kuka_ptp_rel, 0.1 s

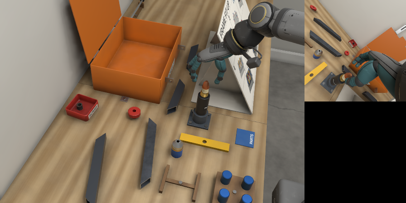R joints 50 2 6 106 34 50 -63, 414 -230 1037, 0 0 -100, 100 2 0, 45, tips 12 11 104, 20 69 106, 5 69 105. Torso joints 507. Base. Camera 388 436 1608, 17 -68 -71, -96 -27 3

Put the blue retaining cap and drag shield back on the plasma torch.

PTP_REL {A1 -1.76, A2 -1.68, A3 1.50, A4 1.78, A5 -0.79, A6 -1.37, A7 3.09}
GRIP(47.8)
